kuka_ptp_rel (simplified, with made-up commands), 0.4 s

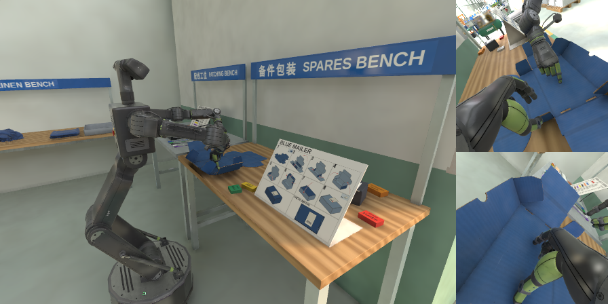R joints 78 33 -102 86 113 -40 -52, 475 -44 12, 2 6 -100, 3 100 6, 75, tips 15 -19 119, 15 98 126, 6 43 74, -10 40 66, -22 39 60. L joints 81 13 -72 26 114 -92 -72, 582 117 126, -25 -4 -97, -2 100 -4, 35, tips 15 -22 124, 24 -72 125, 7 -72 125, -10 -40 66, -21 -39 59. Torso joints 454. Base. Camera -119 -1263 543, 47 83 -31, 86 -50 -3

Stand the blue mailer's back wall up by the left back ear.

R: PTP_REL {A1 -0.03, A2 0.01, A3 0.03, A4 -0.06, A5 0.05, A6 -0.03, A7 -0.07}
R: GRIP(59.7)
L: PTP_REL {A1 -1.34, A2 -1.18, A3 0.20, A4 -2.68, A5 -0.67, A6 0.60, A7 -2.38}
L: GRIP(35.5)
